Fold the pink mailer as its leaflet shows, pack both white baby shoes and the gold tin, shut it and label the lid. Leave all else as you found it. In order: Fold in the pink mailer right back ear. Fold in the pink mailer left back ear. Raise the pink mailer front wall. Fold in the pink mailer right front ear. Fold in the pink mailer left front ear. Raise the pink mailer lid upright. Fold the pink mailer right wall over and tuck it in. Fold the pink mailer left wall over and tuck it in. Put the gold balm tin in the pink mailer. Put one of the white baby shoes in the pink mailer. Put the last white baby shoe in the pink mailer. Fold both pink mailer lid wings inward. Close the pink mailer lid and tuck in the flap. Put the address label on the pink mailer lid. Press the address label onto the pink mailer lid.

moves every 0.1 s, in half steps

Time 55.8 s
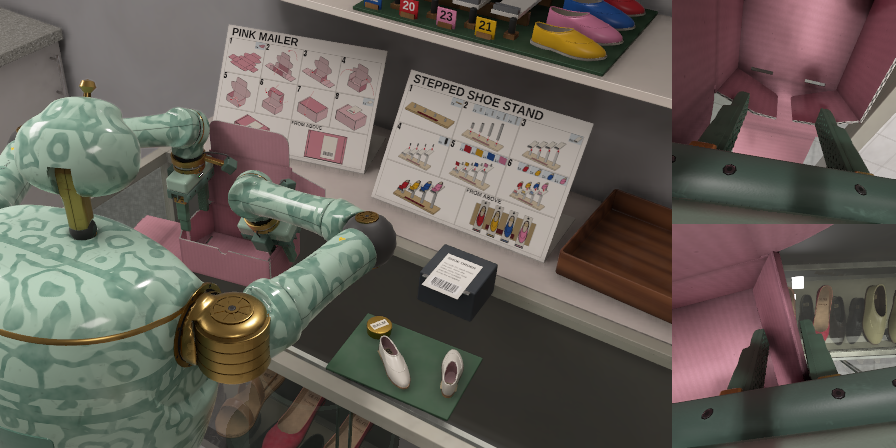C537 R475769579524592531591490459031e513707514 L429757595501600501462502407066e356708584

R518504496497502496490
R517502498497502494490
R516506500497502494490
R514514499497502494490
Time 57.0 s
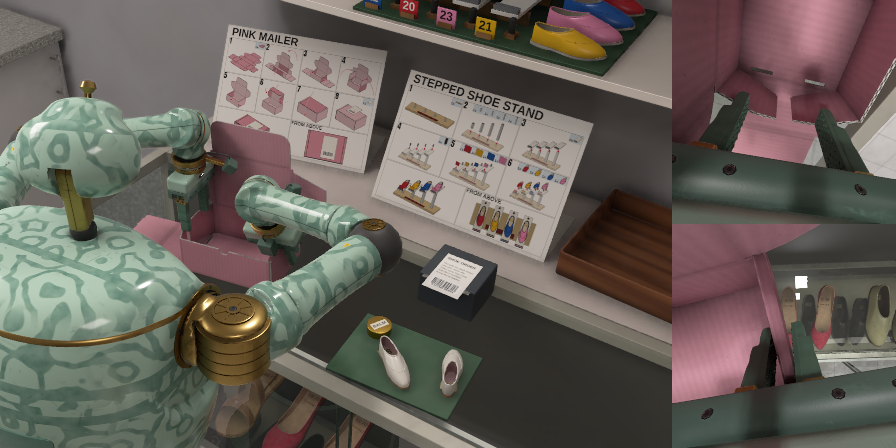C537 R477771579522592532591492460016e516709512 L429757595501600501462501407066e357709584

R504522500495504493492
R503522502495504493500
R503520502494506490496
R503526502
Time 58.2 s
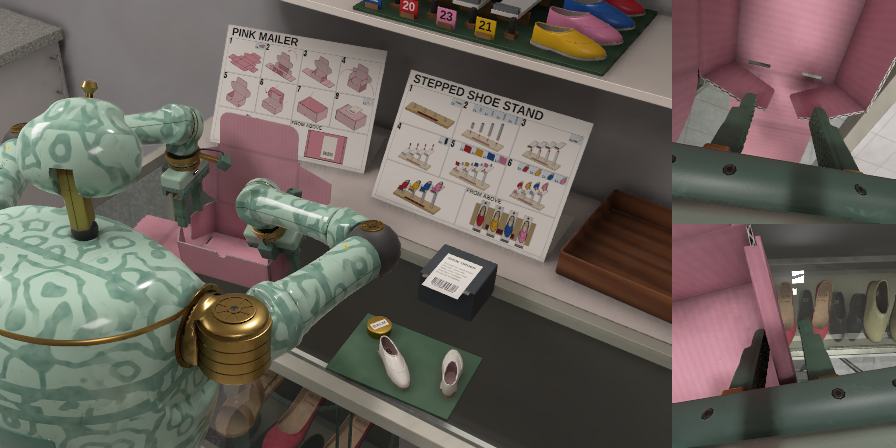C537 R476773579521593529591492460030e515711512 L426754595504600499462500407043e353708584

R494488510 L458466513494498485500
L466488508496500491500
R498498499501500498500
hold
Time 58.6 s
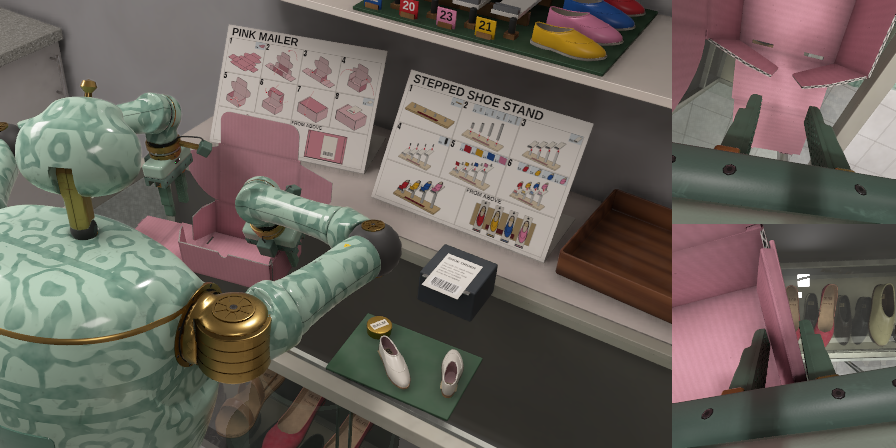C537 R476772579521593532591493460030e515710512 L420751597510599497462501407043e344708583

R501500498 L501502498500500500500
hold
L500500500
hold
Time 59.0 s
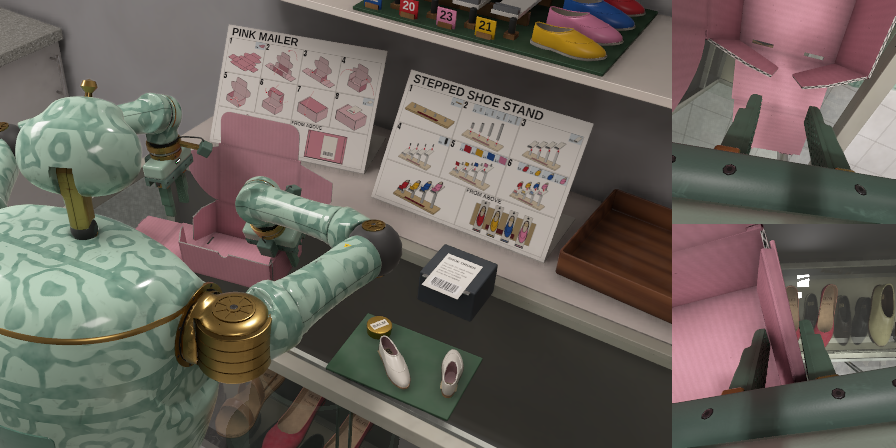C537 R476772579521593532591493460030e515710512 L420751597510599497462501407043e344708583

L500500500
R501502498
hold
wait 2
L504532500500500500511
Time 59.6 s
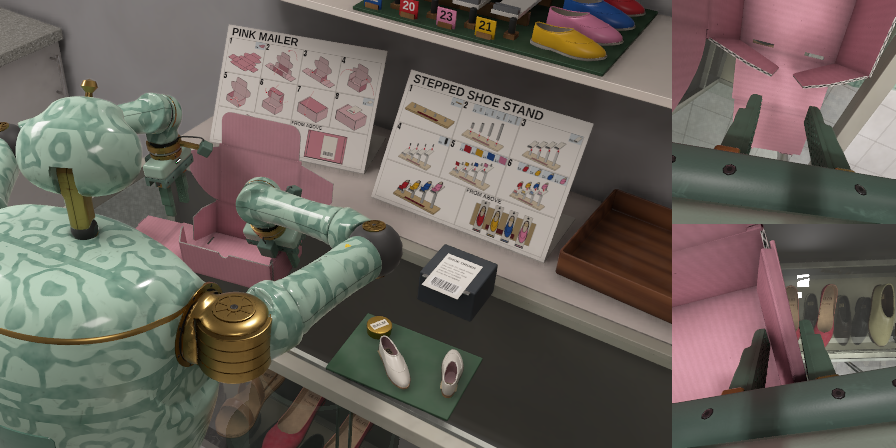C537 R476773579521593532591493460030e516710511 L420751597510599497462501407043e344708583

L511560497
L526562491
L541542484
L557522477
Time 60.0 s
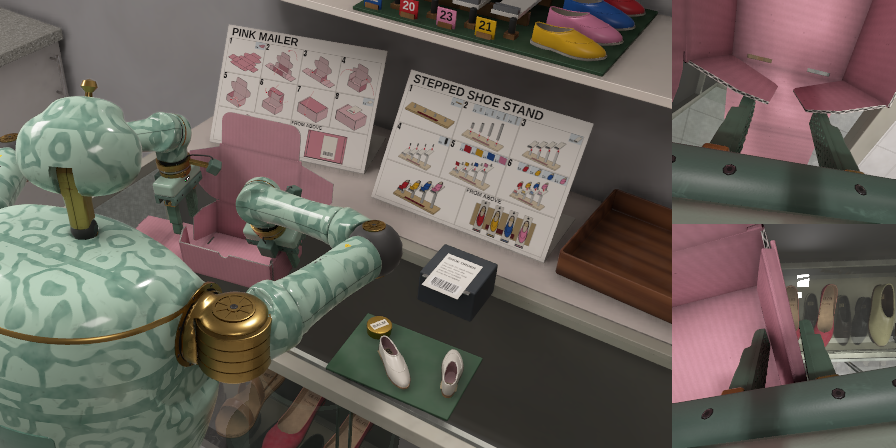C537 R476773579521593532591493460030e516710511 L425762596510599496462500407054e349714583

L559506473
L518488492
L474472509501500498506
R498498499500500500500 L465452513500500500500
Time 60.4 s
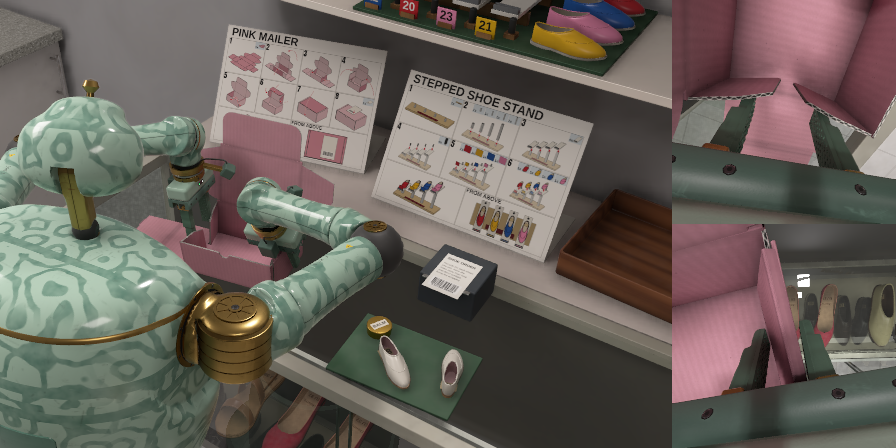C537 R476773579521593532591493460030e516710511 L431762594510599497462501407054e352713583

L484440505501500503534
R501500498 L503452499505500512500
L508476498506500517500
L505494498505500512500
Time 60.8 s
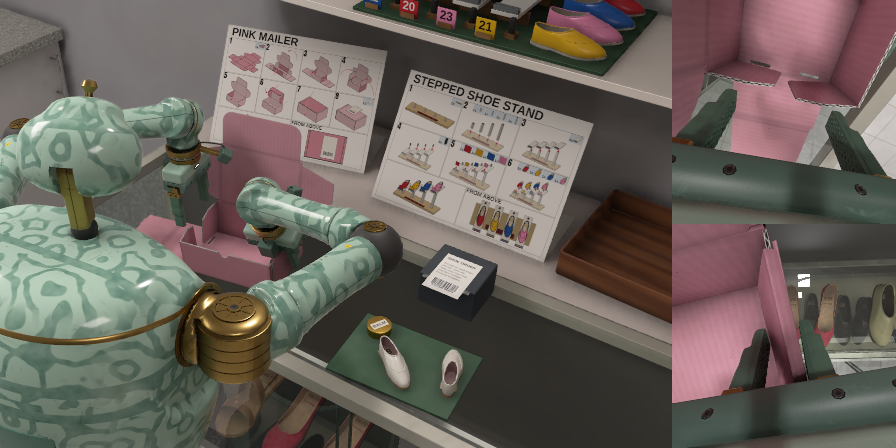C537 R476773579520593532591493460030e516710511 L428752594505600499462501407088e355705584

hold
hold
hold
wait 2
L499498497
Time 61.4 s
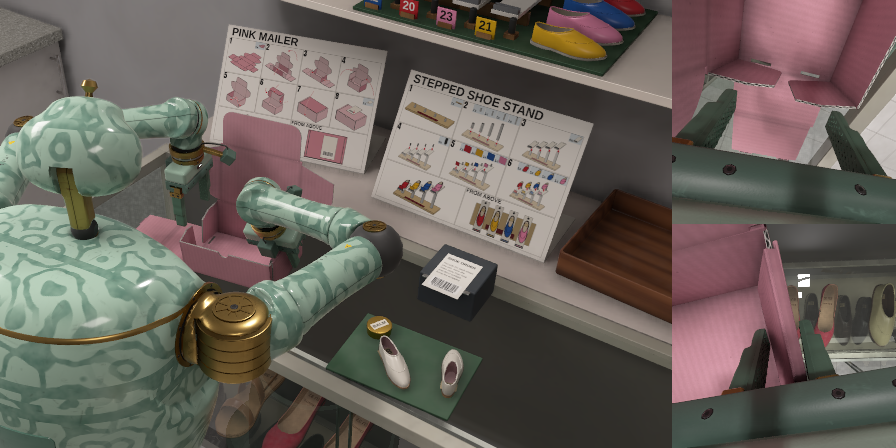C537 R476773579520593532592493460030e516710511 L428752594501600500462501407088e356704584

hold
L499500497
hold
hold
hold
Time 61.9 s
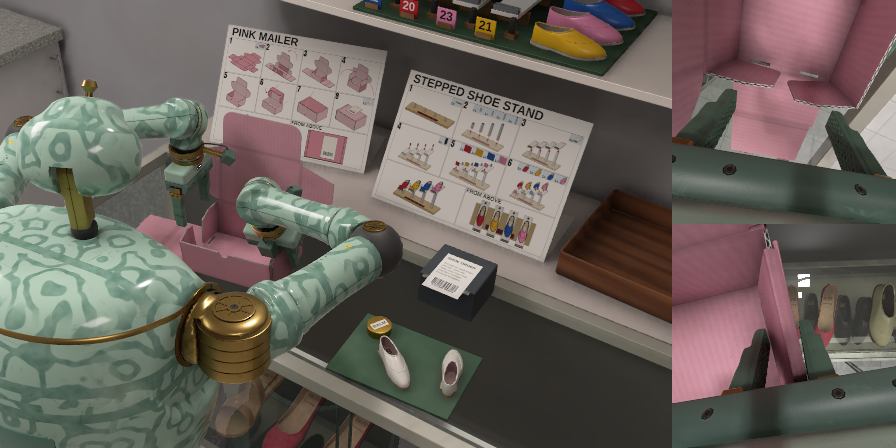C537 R476773579520593532592493460030e516710511 L428752594501600500462501407088e356704584

L508516498499502502500
L516532495
L514536496500502500500
L504528497
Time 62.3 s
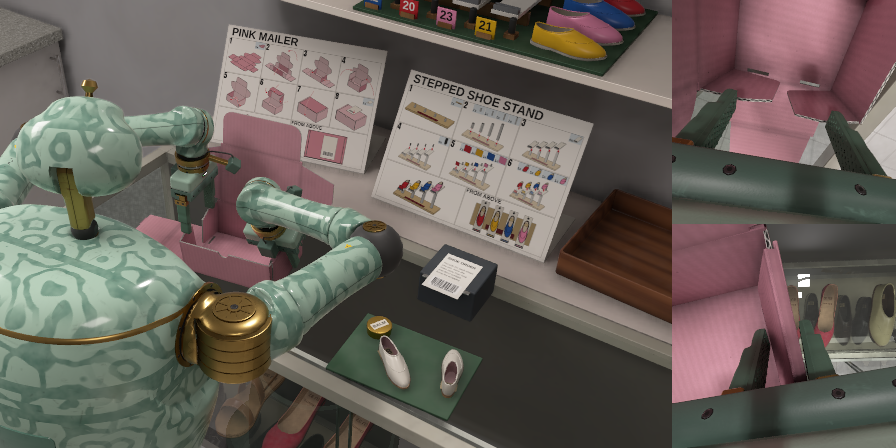C537 R476773579520593532592493460030e516710511 L431756594501600500461501408088e358707584

L498522499
L498522499499500502478e500520500
L501526498
R502500501 L504528497
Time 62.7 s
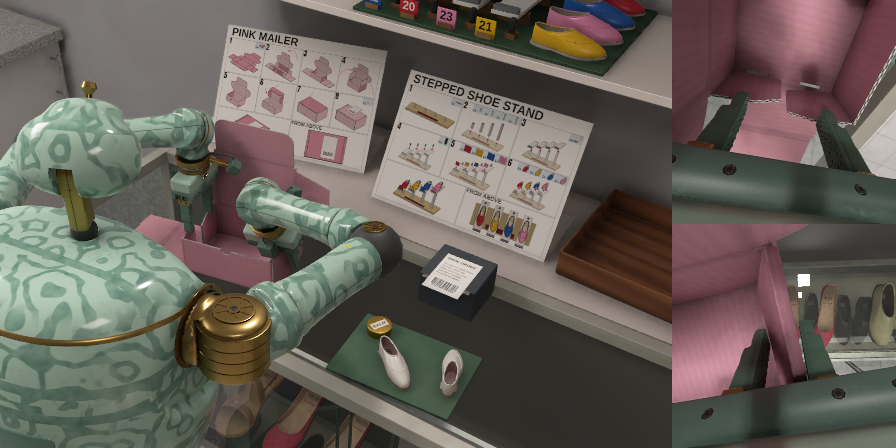C537 R476773579520593532592493460030e516711511 L431757594501600500461500408068e359709584

R505494498497504494500
R512490495495508488496
R511490497
R507494499499502497490
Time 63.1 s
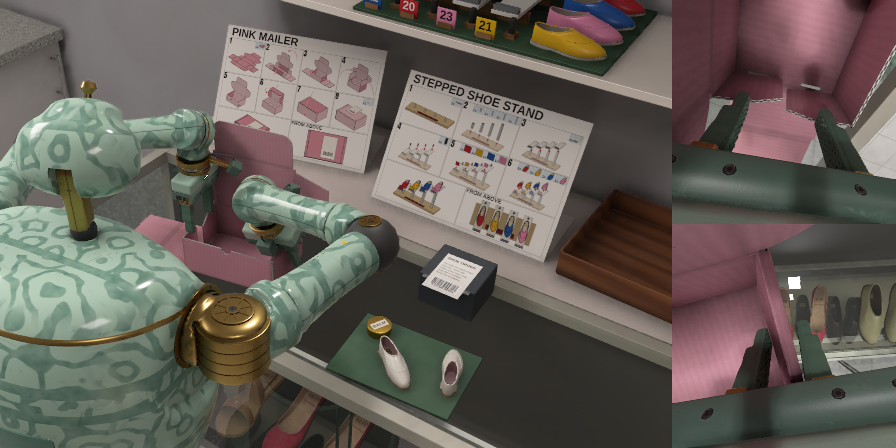C537 R477771578526592529590488457026e515708513 L431757594501600501461501408065e359709584

R505498498498500499483
hold
hold
R503506502
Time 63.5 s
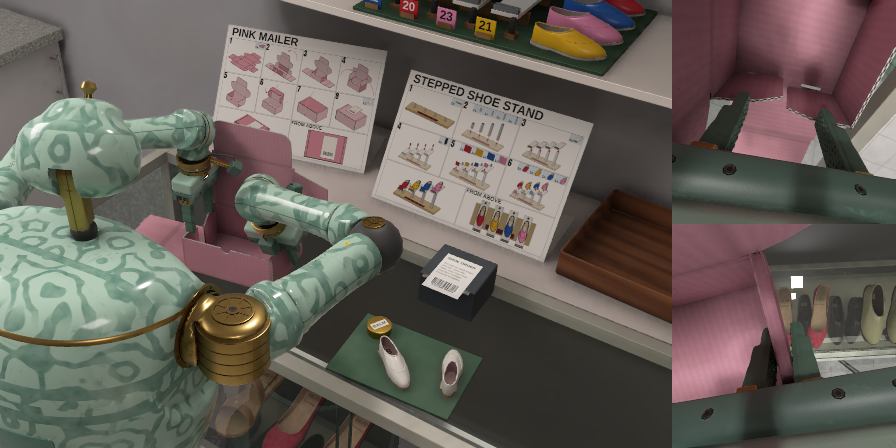C537 R478770578524592530590490459014e516708512 L431757594501600501461501408065e359709584

R503510502498504495495
R503516502
R503520502497504494500
R503526502
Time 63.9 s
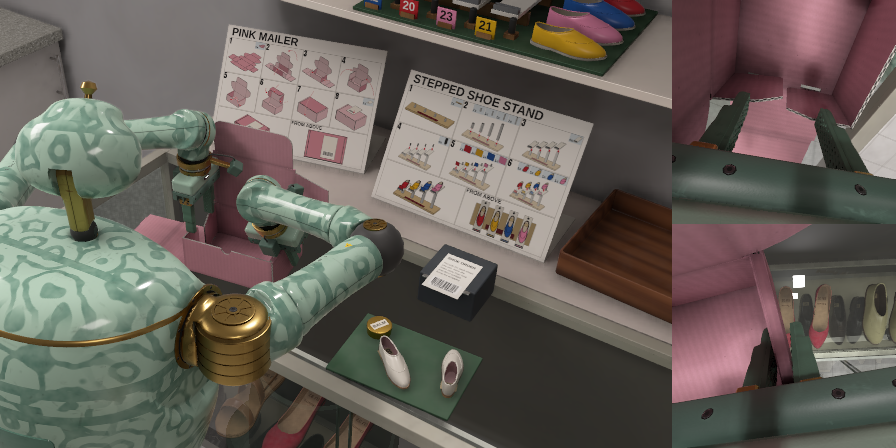C537 R478771578523592531591491459014e516709511 L432757594501600501461501408065e359709584

hold
R503526502
hold
hold
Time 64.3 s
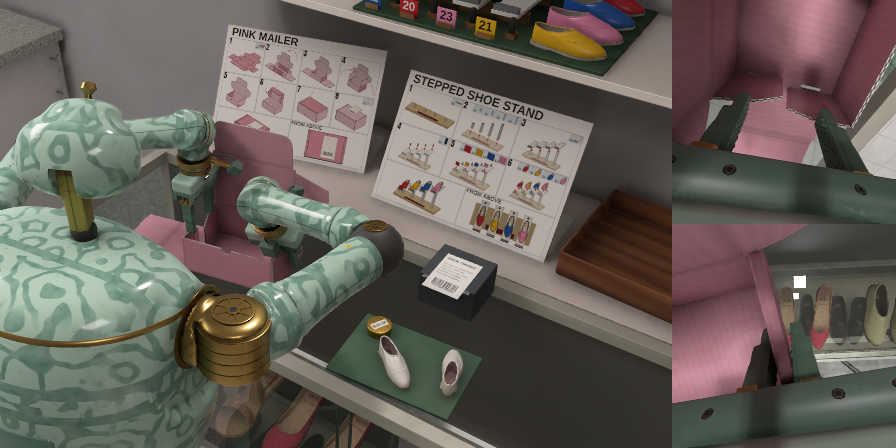C537 R478771578523592531591492459014e516710511 L432757594501600501461501408065e359709584

R505534498
R508544498495506493510
R512552495492508489500
R515550494493508484500
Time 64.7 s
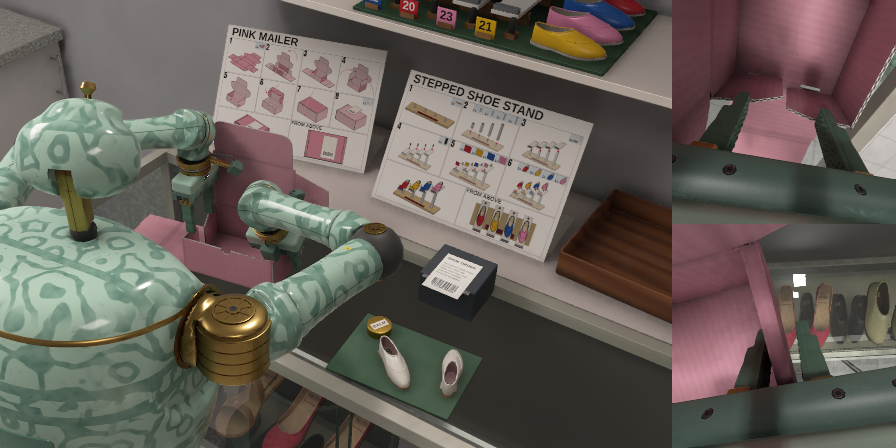C537 R478774578523593530590491458025e516711511 L432757594501600501461501408065e359709584

R513544498496506486500
R510540499497504489504
R502516501501502498500
R493490508508498507500
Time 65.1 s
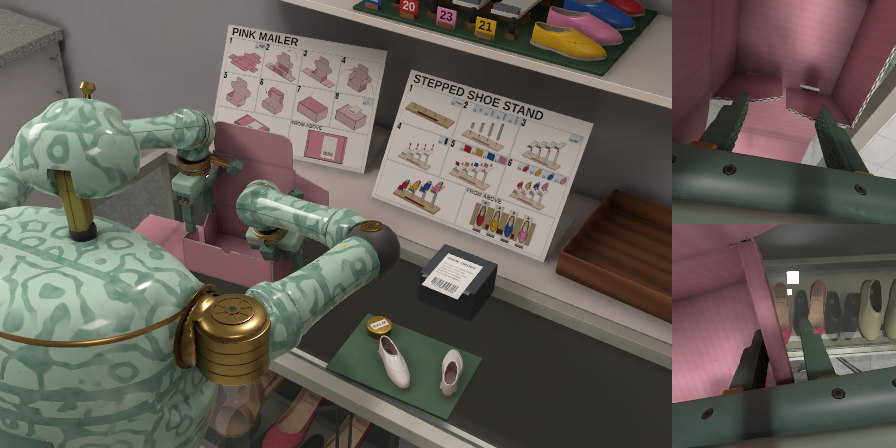C537 R478775577525593527590488458030e515711512 L432757593501600500461501408065e359709584

R492486509510498506500
R496490507
hold
hold
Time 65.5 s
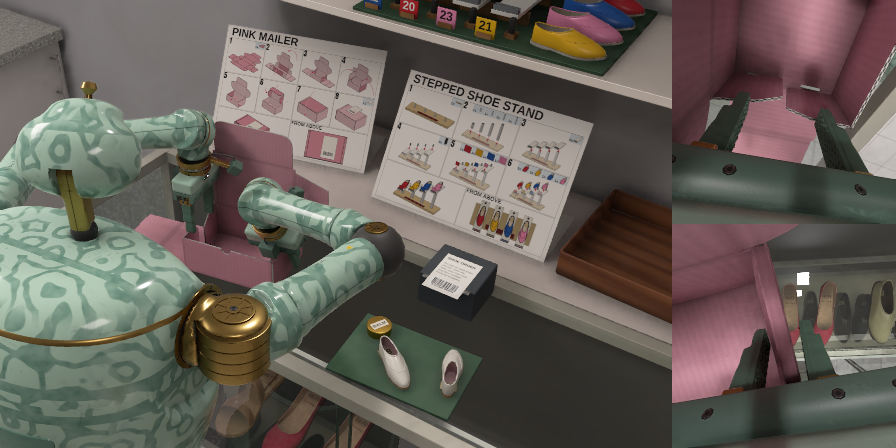C537 R477772578520593531591494459030e517711511 L432757594501600501461501408065e359709584

hold
hold
R503502504
hold
hold
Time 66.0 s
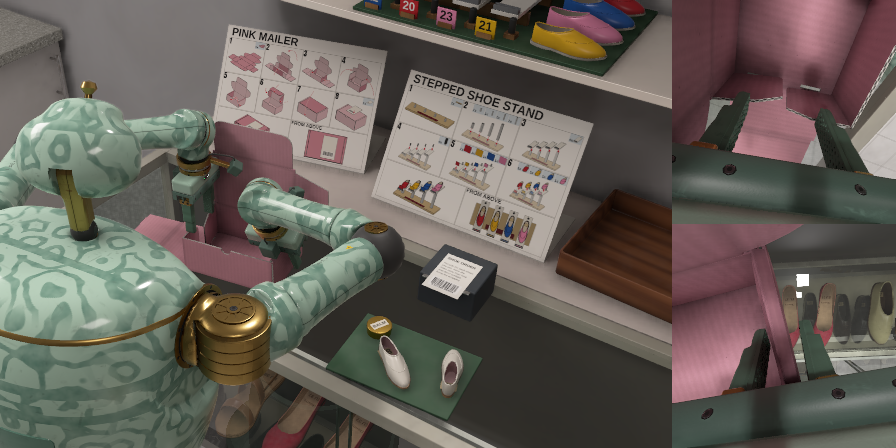C537 R477772578521593531591494459030e517711511 L432757594501600501461501408065e359709584

hold
R504498500497502494479
R507496499495504488500
R504496500496504491500
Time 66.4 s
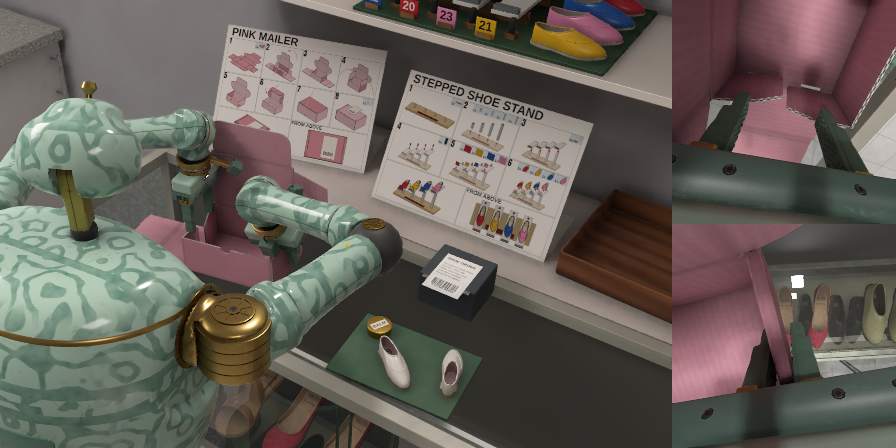C537 R478771578524592530590490458014e516709512 L432757594501600501461501408065e359709584

R502504501
R502514501
R504524500
R505528498
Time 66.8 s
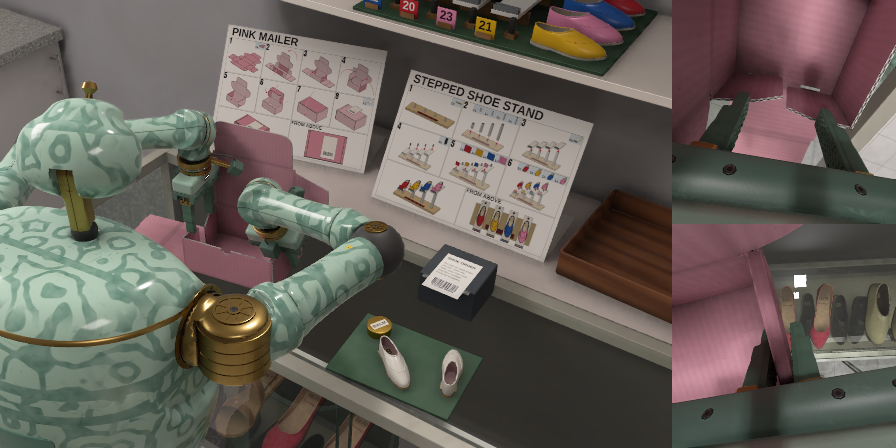C537 R478772578522592531591492459014e516710511 L432757594501600501461501408065e359709584

R508528498496506491510
R511532497493506487500
R514532496493508484506
R512524500
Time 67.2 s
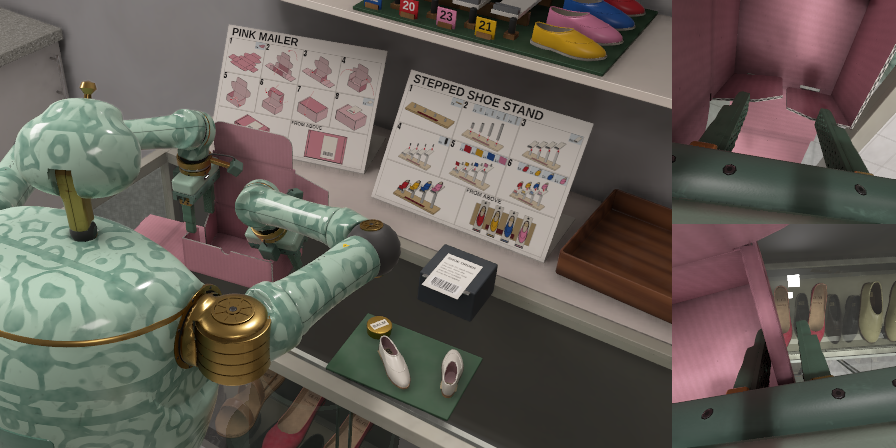C537 R478774578526592528590488457024e515710512 L432757593501600500461501408065e359709584

hold
hold
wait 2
R511512501497504489494
R509502500496506486500
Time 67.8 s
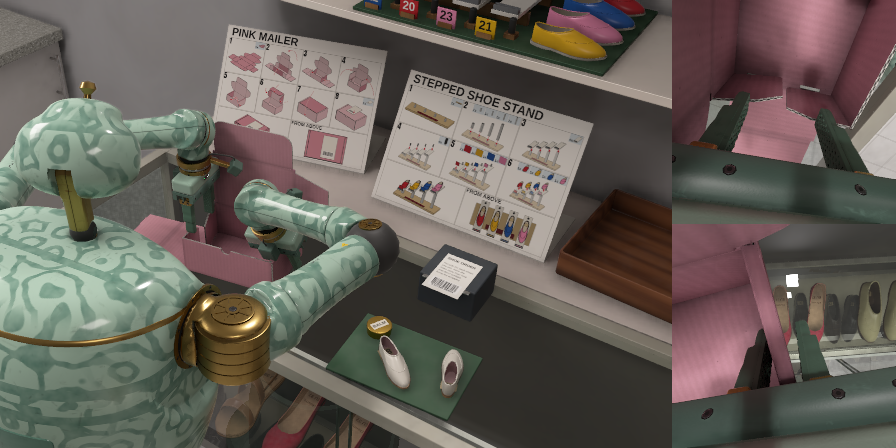C537 R478774577526592528589488457024e514710513 L432757593501600500461501408065e359709584

R511504501497506485500
R511510501499506486500
R511516501
R512524500
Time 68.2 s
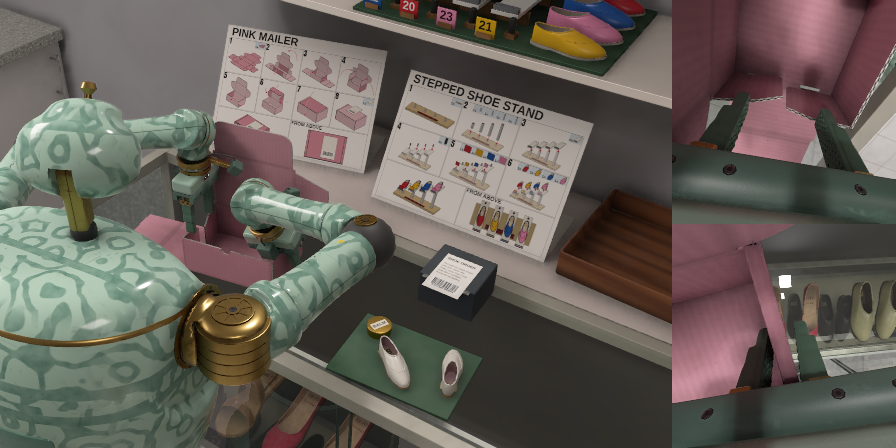C537 R479774577530592526588483456022e513709514 L432757593501600500461501408065e359709584

R512530500500506491508
R512534500
hold
hold
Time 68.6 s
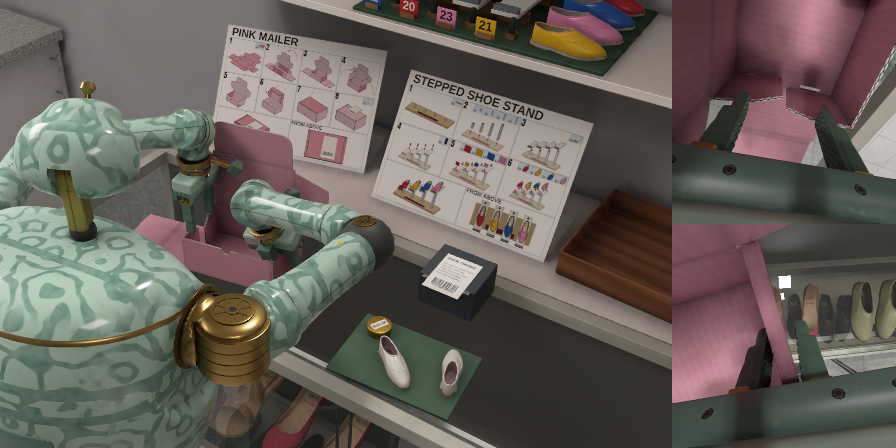C537 R479774577530592526588483456023e513710514 L432757593501600500461501408065e359709584

hold
hold
hold
R502508505504498505510
R492490509511492518508
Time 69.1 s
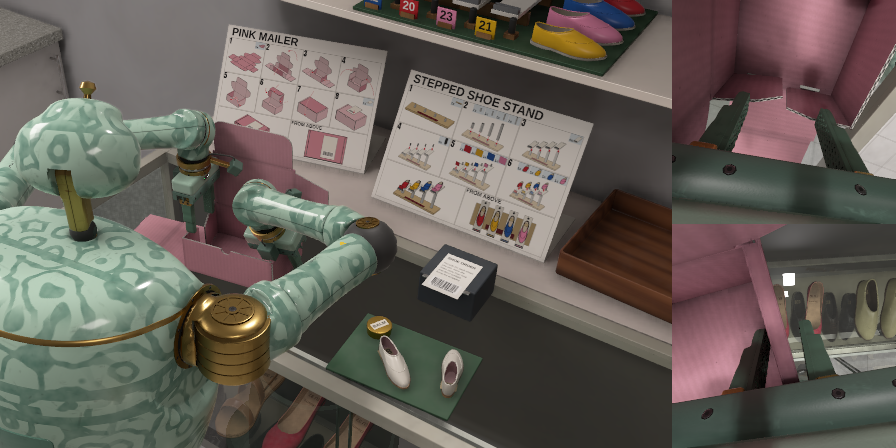C537 R478774578526593527589488457032e514710513 L432757593501600500461501408065e359709584

R492486509511492513500
hold
R499500502
hold
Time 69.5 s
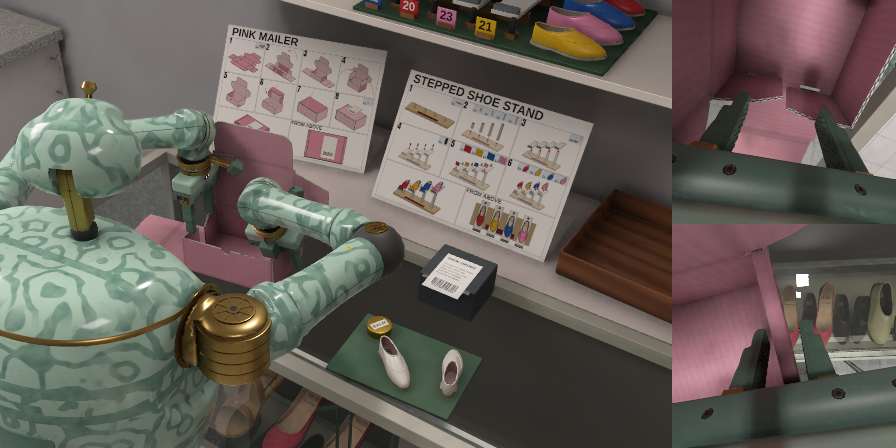C537 R477772578521593531591493459030e516711511 L432757593501600500461501408065e359709584

hold
hold
hold
R507516499496504491500 L488488500500482500503
R512532495493508484500 L478460499500464500506
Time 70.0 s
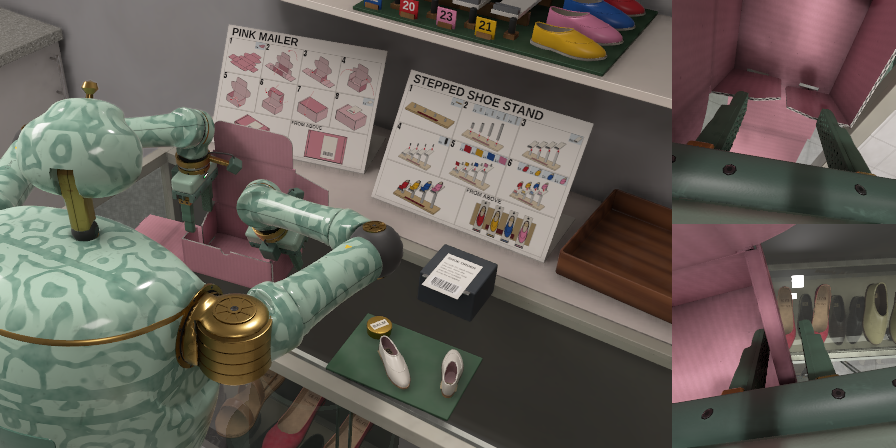C537 R478774578524592530590491458030e516711511 L431756593501600500465501406068e358708584

R507536495493506487500 L464456503500444500500
R504544497 L454476504500432500504
R500536500 L450492506500426500500
R500526500503502499500 L448498507497424501503
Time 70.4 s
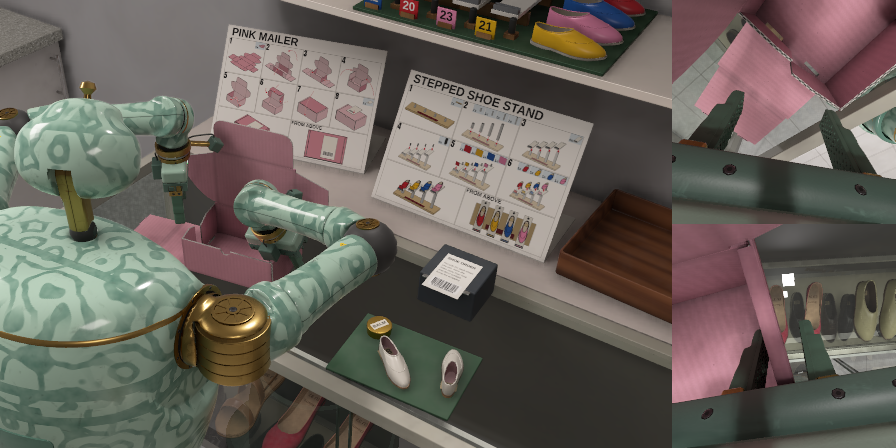C537 R479775577528593526589486457030e514710513 L421750593501600501518501402078e349700584

R495506504507498504500 L448498507497424501500
R492488507510494510500 L449496506499426502503
R492484507511496509500 L449496506500426500500
L444498505500424500503
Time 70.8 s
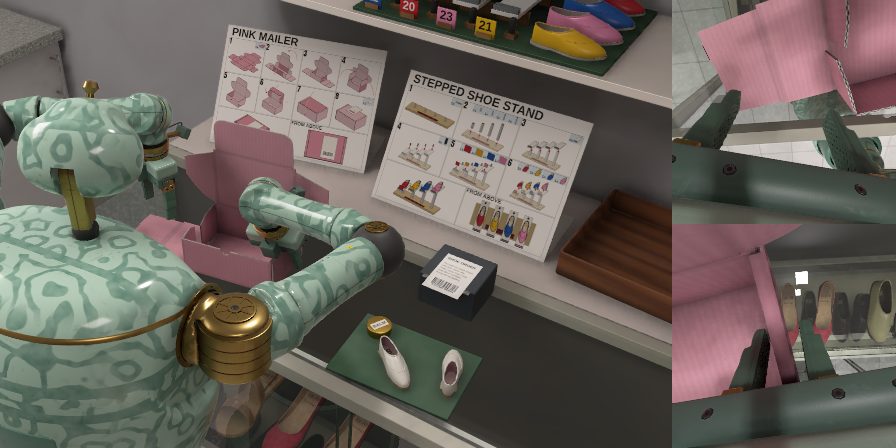C537 R477773578521593531591494459030e516711511 L410749595501600501567500426084e339695582

L436502512500426500500
L427510523499432502500
L420526544501454503500
L416540563503478504500
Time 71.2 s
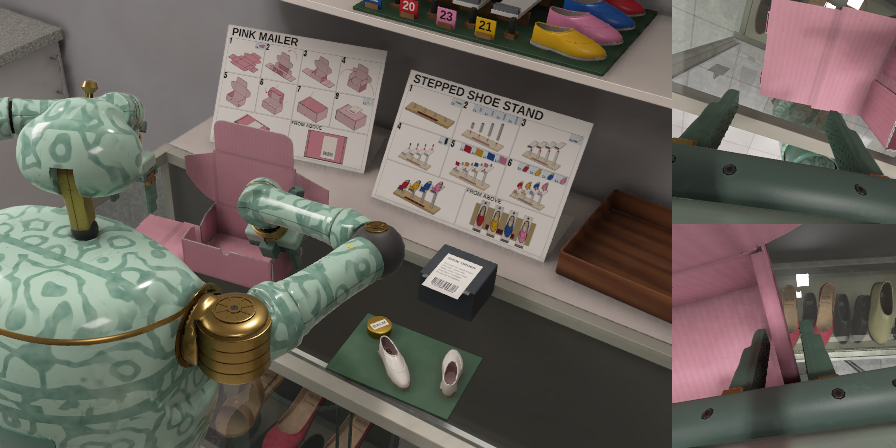C537 R477773578521593531591493458030e516710511 L394753602500600501591501459084e327695578

R500500500 L414550571503492504500
L420548569500498504500
L437538554
L456526537501502503500
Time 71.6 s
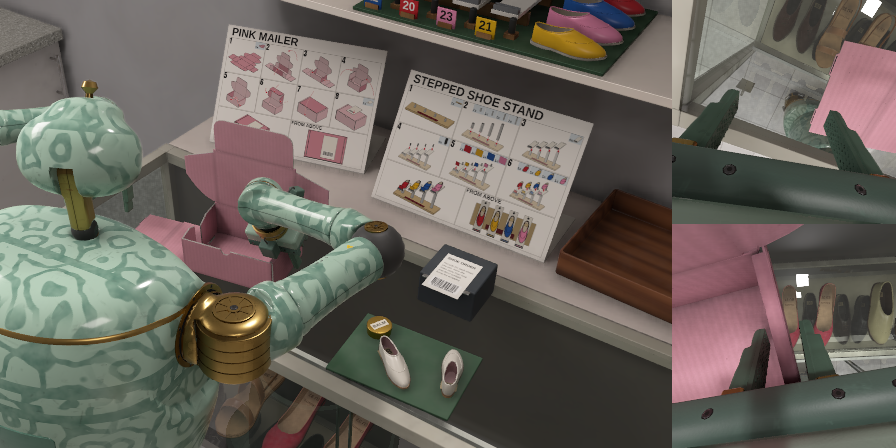C537 R477773579521593531591493458030e517710511 L379762615498600501592502461084e319701575

L479512518503502502500
hold
hold
hold
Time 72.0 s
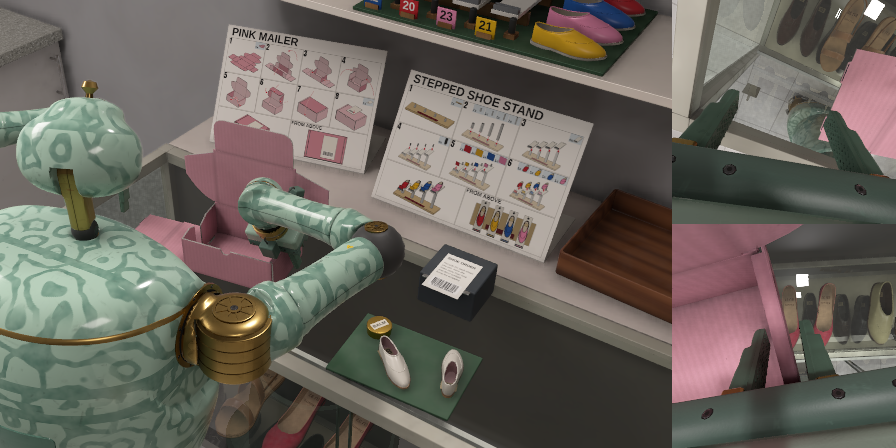C537 R477773579521593531591493458030e516710511 L377763617497600502592503461084e318702575

hold
hold
R499500497
R497500496
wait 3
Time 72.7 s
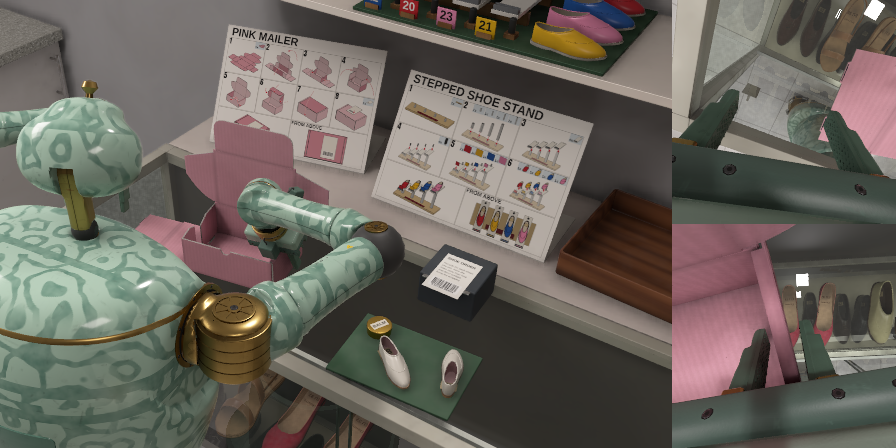C537 R477773578521593531591493458030e516710511 L377763617497600502592503461084e319702575

R500500500503496506497 L503522499
R500504500507494513500 L506544497
R501510498505496512500 L506554497
R500512500502498505481 L505552498
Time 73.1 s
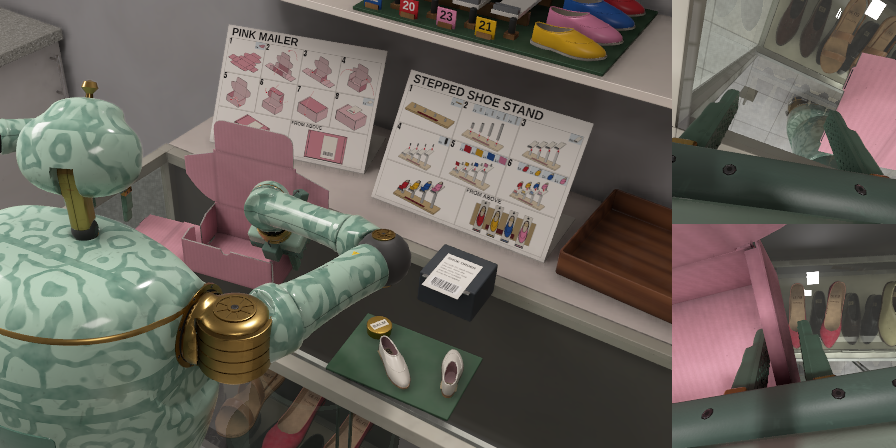C537 R477773578515593534592500461027e519713508 L378769617497600502592503461084e320705576

L503542499
R500508500 L501528498
L506512497
R500508500500500500497 L513508493
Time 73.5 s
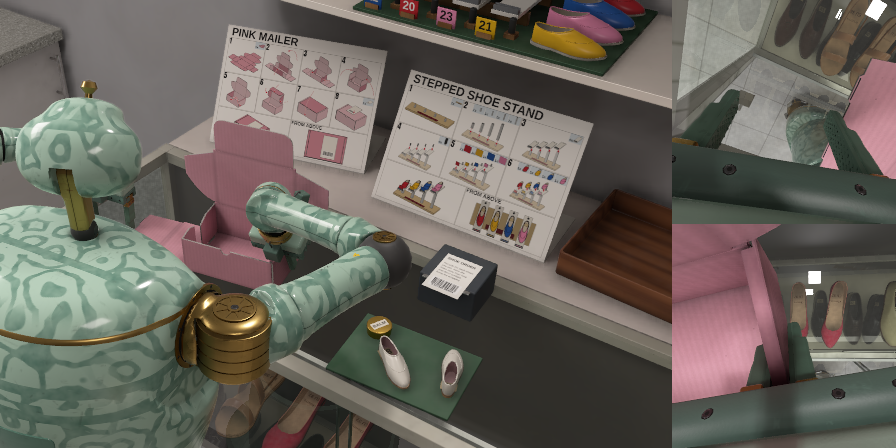C537 R477774578514593534592501461009e519713508 L379776616498600502592503461083e321707576

L516508493
L516506493498500499500
L512500495497500496500
L509492496496500491500
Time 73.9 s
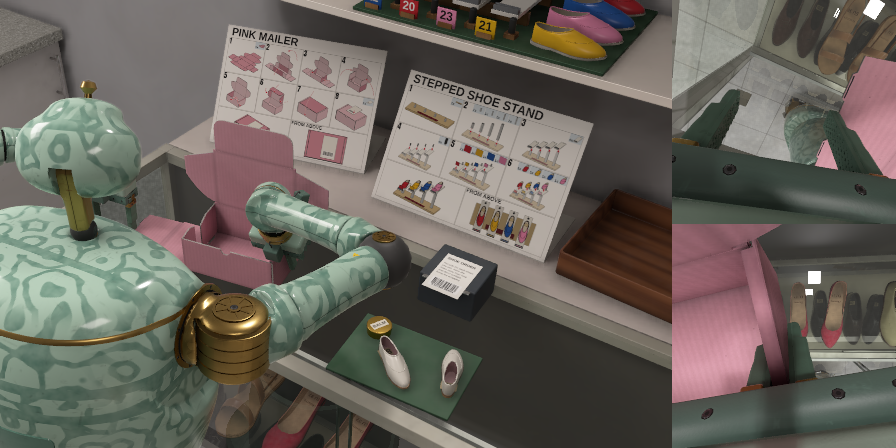C537 R477774578514593534592500461009e519713508 L380776616498600502592502461083e321708576

L518474492487500470500
L531458485478500449500
L548454481474500437500
L558458475473500439500
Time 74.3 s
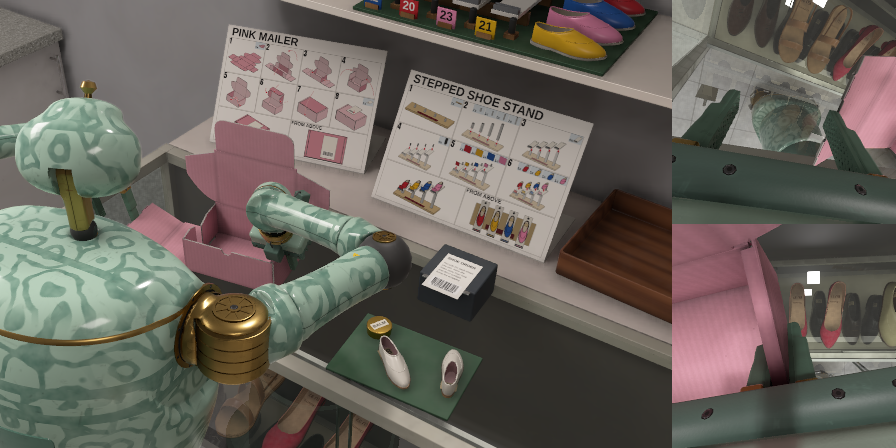C537 R478774578514593534592500461009e520713508 L385769614528595489588470462083e314709573

L566456473477500448500
L560454474483500461500
L539466483490500476500
hold
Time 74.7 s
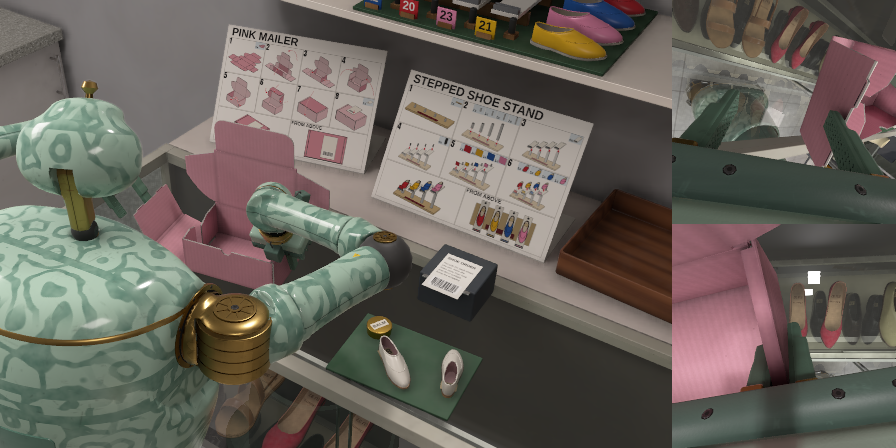C537 R478774578514593534592500461009e519713508 L395761609553582478575443468084e313711572

L503498499499500497500
hold
hold
hold
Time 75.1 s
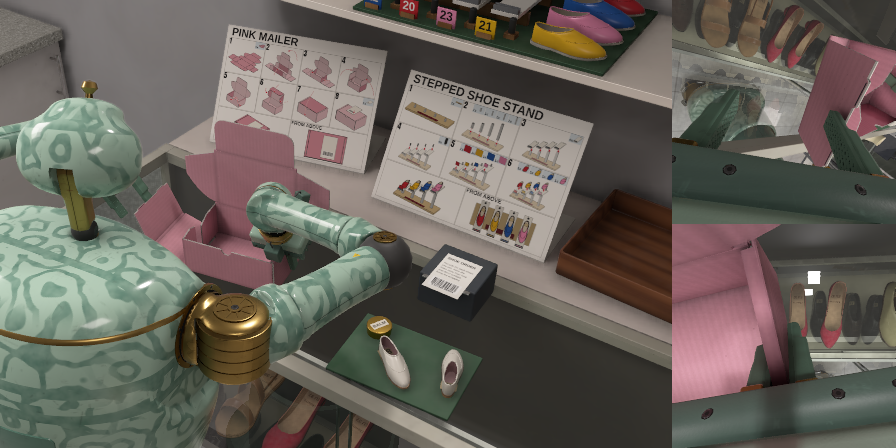C537 R478774578514593534592500461009e519713508 L396761609555580478574441468084e313711571

L531486485495500488500
L560474472490500476500
L576474467487500470500
L577484465487500470500
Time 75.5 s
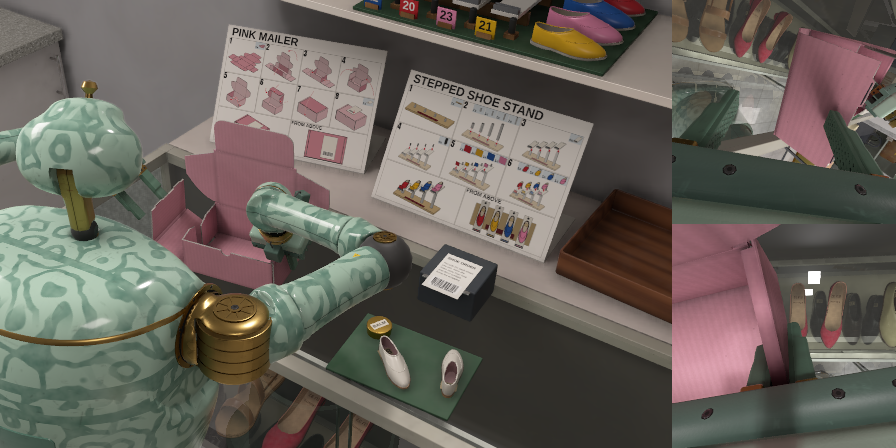C537 R478774578514593534592500461009e519713508 L406756605565571473565429472084e314713572

L577496465487500470500
L575504469490500476500e525524509
L572504470499500493500e532506516
L570500470512500511496e540484523
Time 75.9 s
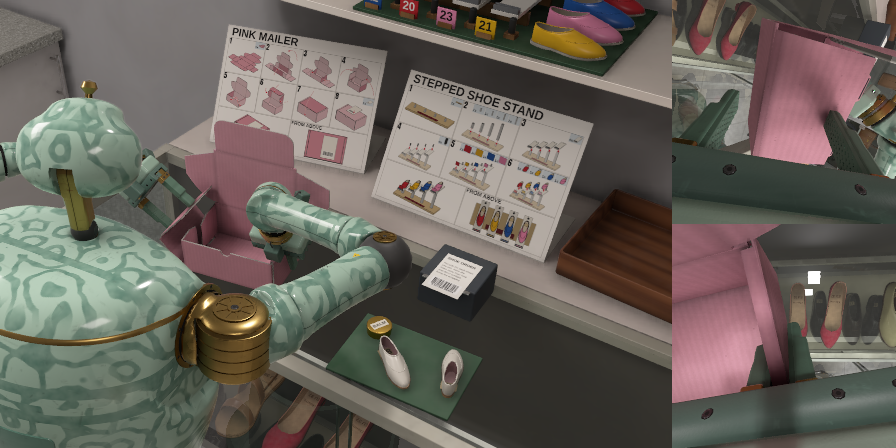C537 R478774578514593534592500461009e519713508 L423756597574560470555420476084e320717574

L564504472525500533500
L561508477536498546495
L553514484542494551500
L547518490544492548500
